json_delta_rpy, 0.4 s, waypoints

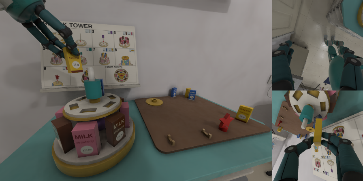R 526 -60 291, 16 -61 -78, 89 43 -16, 13, tips 0 -14 145, 12 17 147, -12 15 147. L 312 326 322, 0 0 -100, 0 -100 0, 126, tips 0 75 145, 12 -74 147, -12 -74 147. Base. Head -35 18. Camera 184 -53 265, 78 -54 -31, -57 -82 0

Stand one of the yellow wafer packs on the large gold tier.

{"right": {"position": {"x": 1.9, "y": 3.1, "z": -58.1}, "rotation": {"roll": -0.9, "pitch": -0.1, "yaw": 0.9}, "grip": 0.00, "thumb": {"thumb_x": 0.0, "thumb_y": 10.9, "thumb_z": -4.4}, "index": {"index_x": 0.0, "index_y": -8.4, "index_z": -2.9}, "middle": {"middle_x": 0.0, "middle_y": -10.0, "middle_z": -3.1}}, "left": {"position": {"x": -0.1, "y": -0.6, "z": 0.3}}, "base": {"forward": -0.1, "left": 0.0, "turn_left": 0.0}, "head": {"pan": 0.1, "tilt": 0.0}}
